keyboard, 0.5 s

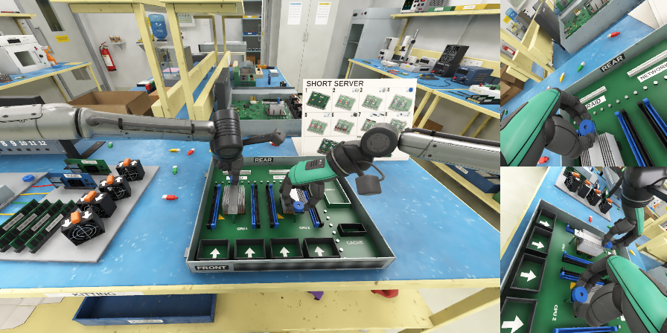R 117 353 302, -1 100 0, -93 0 36, 18, tips 13 28 124, 24 62 124, 6 61 124, -10 41 63, -21 39 57. L -44 352 401, -1 100 -1, 16 -1 -99, 19, tips 15 -30 124, 23 -65 125, 5 -63 124, -10 -40 63, -21 -39 57. Base. Camera 433, 0 61 79, 100 0 0

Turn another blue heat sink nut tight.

R> d2 f2 k1 e45 x15 thumb 0 1 -1 ring 0 0 -4 little 0 1 -3 L> f1 w1 e45 x16 thumb 0 -4 -2 index 0 3 -1 middle 0 4 -1 ring 0 0 -4 little 0 0 -3
